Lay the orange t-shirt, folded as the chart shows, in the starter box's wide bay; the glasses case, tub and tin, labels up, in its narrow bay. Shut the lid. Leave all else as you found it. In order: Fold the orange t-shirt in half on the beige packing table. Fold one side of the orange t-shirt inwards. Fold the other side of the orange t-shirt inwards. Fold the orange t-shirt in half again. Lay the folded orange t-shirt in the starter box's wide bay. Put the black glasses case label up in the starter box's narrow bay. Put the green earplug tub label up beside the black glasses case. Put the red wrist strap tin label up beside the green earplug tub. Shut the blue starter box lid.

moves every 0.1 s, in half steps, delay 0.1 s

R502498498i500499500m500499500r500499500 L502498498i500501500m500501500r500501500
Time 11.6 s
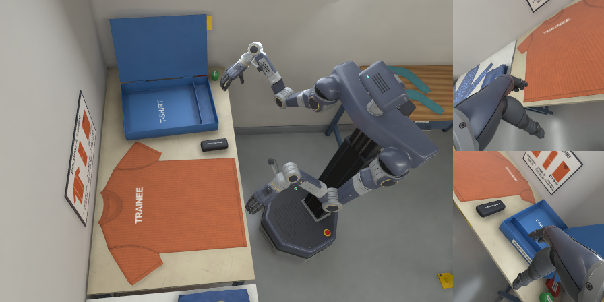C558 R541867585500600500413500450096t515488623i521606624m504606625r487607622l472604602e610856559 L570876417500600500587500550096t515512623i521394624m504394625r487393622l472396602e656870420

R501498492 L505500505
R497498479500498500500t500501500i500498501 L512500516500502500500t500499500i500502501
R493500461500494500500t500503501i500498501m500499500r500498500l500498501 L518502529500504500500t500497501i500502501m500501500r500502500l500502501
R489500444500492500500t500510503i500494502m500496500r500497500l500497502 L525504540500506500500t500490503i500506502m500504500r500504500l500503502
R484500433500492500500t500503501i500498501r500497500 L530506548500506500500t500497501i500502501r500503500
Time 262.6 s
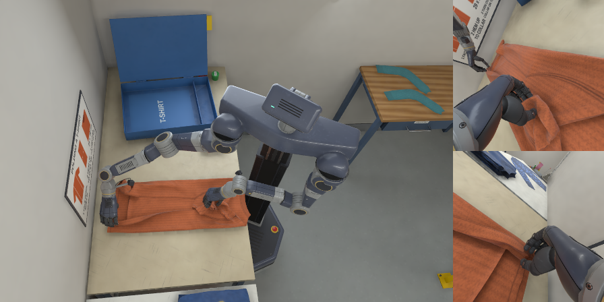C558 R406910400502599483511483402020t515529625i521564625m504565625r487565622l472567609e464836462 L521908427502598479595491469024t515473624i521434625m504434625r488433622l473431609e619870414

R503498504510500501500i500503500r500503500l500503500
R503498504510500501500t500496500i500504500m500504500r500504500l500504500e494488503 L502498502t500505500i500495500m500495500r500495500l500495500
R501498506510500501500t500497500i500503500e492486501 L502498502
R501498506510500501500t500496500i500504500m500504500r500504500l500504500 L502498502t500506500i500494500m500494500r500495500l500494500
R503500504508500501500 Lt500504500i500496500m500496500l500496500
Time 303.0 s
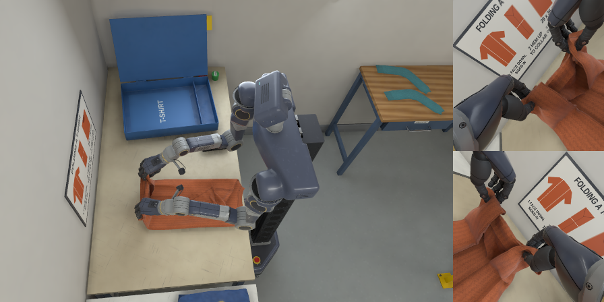C558 R441882445467594496417470452000t517545621i520561626m504560625r488556622l472556609e540870496 L443882402467594496591531473002t517456622i522439626m504440625r487444622l473444609e554870393

R526478501499500506500 L526478501499500506500
R520484501499500504500 L520484501499500504500
R512490502499500504500 L514490502
hold
hold
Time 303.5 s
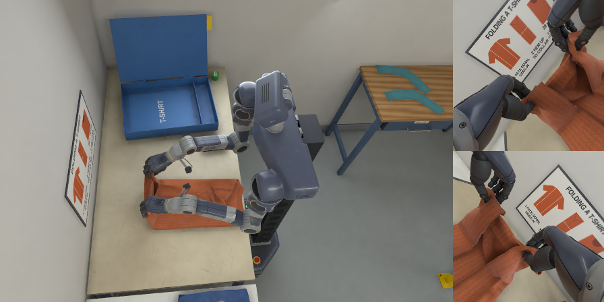C558 R446877445463593495419465453000t517546621i520561626m504560625r488556622l472556609e548870494 L448878402463593495590534473002t517456622i522439626m504440625r487444622l473444609e560870390

hold
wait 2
L502498500502500502500
L500498500
R500500500 L498500498 B499500500
R498500500 B498500500
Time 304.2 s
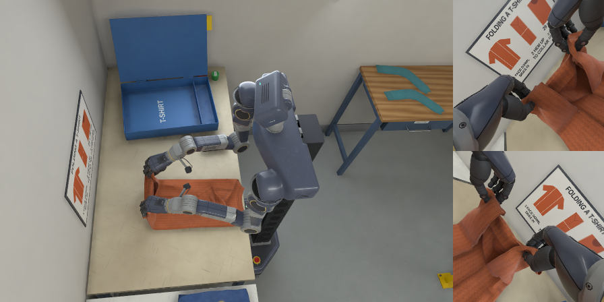C558 R446878445463593495419465453000t517546621i520561626m504560625r488556622l472556609e548870494 L448878402463593496590535473002t517456622i522439626m504440625r487444622l473444609e560870390

R496498499 L496498499 B496500500
R494498499 L494498499 B495500500
R492498499 L494498499 B495501499
R492498499 L492498499 B495501499
R488498498 L488500496 B493500500
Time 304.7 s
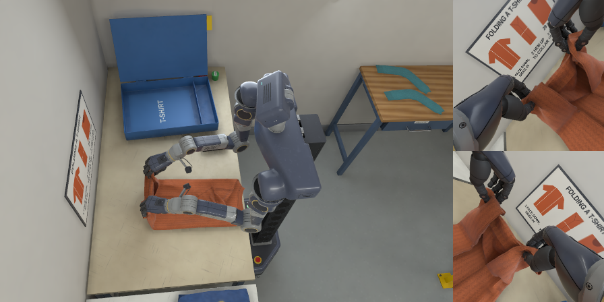C558 R446878445463593495419465453000t517546621i520561626m504560625r488556622l472556609e548870495 L448878402463593496590535473002t517456622i522439626m504440625r487444622l473444609e560870391

R486500498 L486500496 B492500500
R486498500 L486498500 B492501499
R486498500 L486496500 B491501499
R482500498 L482498496 B490500500
R480498497 L482498496 B489500500
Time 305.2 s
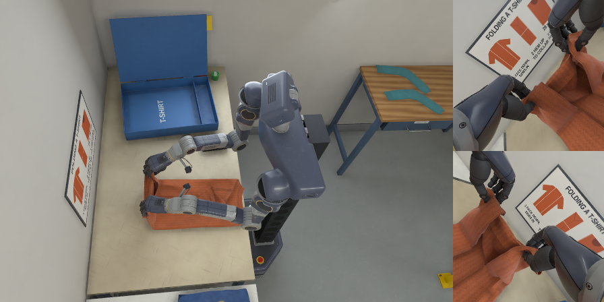C558 R446878446463593495419465453000t517546621i520561626m504560625r488556622l472556609e547870497 L448878402463593496590535473002t517456622i522439626m504440625r487444622l473444609e561870393

R480498497 L480498497 B489501499
R480498497 L478500499 B488501499
R478498497 L478498497500498500500 B487501500
R476498497 L478498497 B486501500
R476498497 L476498497 B486501499
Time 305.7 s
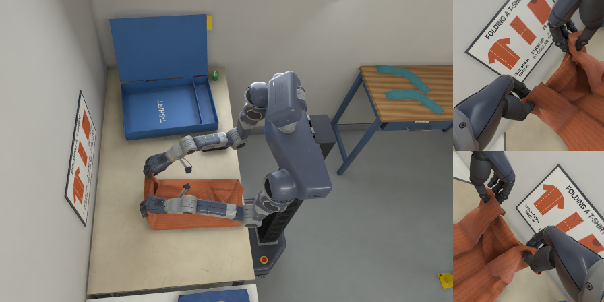C558 R446878445463593495419465453000t517546621i520561626m504560625r488556622l472556609e546869499 L448878402463593496590535473002t517456622i522439626m504440625r487444622l473444609e561869396

R474498497 L474498497e472492516 B486501499
R472498498500498500500 L474498497 B485501499
R472498496 L472498496 B485501499
R472498496 L472498496 B484501499
R472498496 L472498496 B484501499
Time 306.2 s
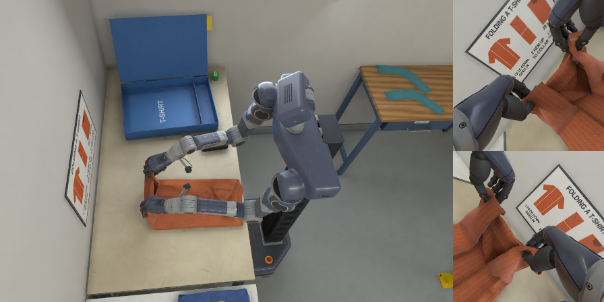C558 R446878445463593495419466453000t517546621i520561626m504560625r488556622l472556609e546867501 L448878402463593496590535473002t517456622i522439626m504440625r487444622l473444609e562867400

R470498496e464486509 L472498496 B483501499
R470498496 L470498496 B483501499
R470498498 L470498496 B483501499
R470498496 L470498496 B483501499
R468498496 L469498494500498502500 B483501500
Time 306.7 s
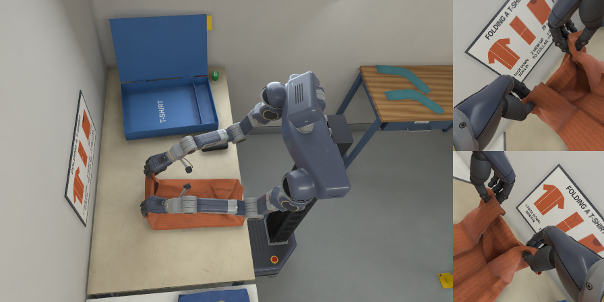C558 R446878446463593495419466453000t517546621i520561626m504560625r488556622l472556609e547863503 L448878402463593496590535473002t517456622i522439626m504440625r487444622l473444609e563864403

R468498496 L468498496 B483501500
R468498496 L470498496 B483501499
R468498496 L470498496 B483501499
R470498498 L470498496 B483501499
R470498496500498502500 L470498496 B483501499
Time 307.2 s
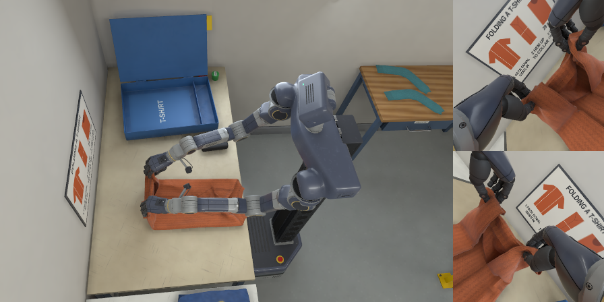C558 R446878445463593495419466453000t517546621i520561626m504560625r488556622l472556609e548859504 L448878402463593496590535473002t517456622i522439626m504440625r487444622l473444609e564860404

R470498496 L470498496 B483501499
R470498496 L472498496 B483501499
R470498496 L472496494 B483501499
R472496496 L472498496 B484501499
R472496496 L472498496500498500500 B485501499
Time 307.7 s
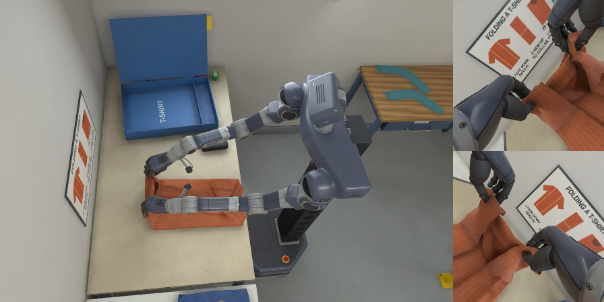C558 R447878446463593495419465453000t517546621i520561626m504560625r488556622l472556609e550855503 L449878402463593496590535473002t517456622i522439626m504440625r487444622l473444609e566856405

R474498497 L472498496 B485501499
R474498497 L474498497 B485501499
R476498497 L476498497 B486501500
R476498497 L478496495 B486501500
R476498497 L478498495 B487501499
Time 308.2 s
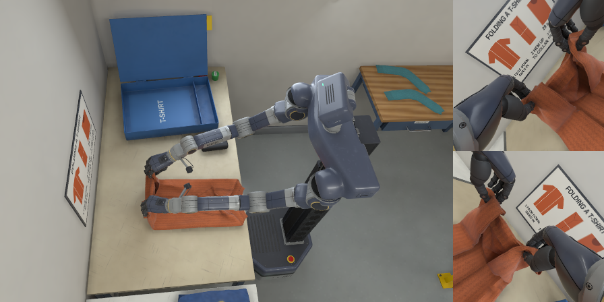C558 R447878446463593495419465453000t517546621i520561626m504560625r488556622l472556609e553850502 L449878402463593496590535473002t517456622i522439626m504440625r487444622l473444609e567850404

R478498497 L478498497 B487501499
R480498497 L480496497 B488501499
R482498498 L482498498 B489500500
R484496500 L484498498 B490500500
R484498498 L484498498 B490501500
